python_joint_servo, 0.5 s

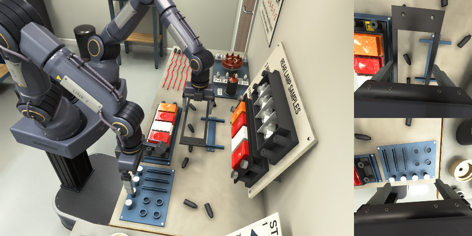R joints -11 23 -21 106 -15 50 -9, 431 -283 133, 0 0 -100, 16 -99 0, 110. L joints -15 45 -2 86 -22 56 -53, 525 106 103, 1 0 -100, 99 17 1, 95. Torso joints 524. Base. Camera 681 -679 773, -22 71 -67, 95 31 2
right.servo_j([-0.186, 0.395, -0.375, 1.854, -0.261, 0.874, -0.157])
right.gripper.move(0.110)
left.servo_j([-0.263, 0.784, -0.032, 1.499, -0.389, 0.972, -0.927])
left.gripper.move(0.095)
torso.move(0.524)
base.move(0.000, 0.000, 0.000)

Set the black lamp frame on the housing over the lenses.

right.servo_j([-0.186, 0.397, -0.375, 1.852, -0.261, 0.873, -0.157])
left.servo_j([-0.428, 0.624, -0.038, 1.890, -0.420, 0.810, -0.691])
left.gripper.move(0.085)
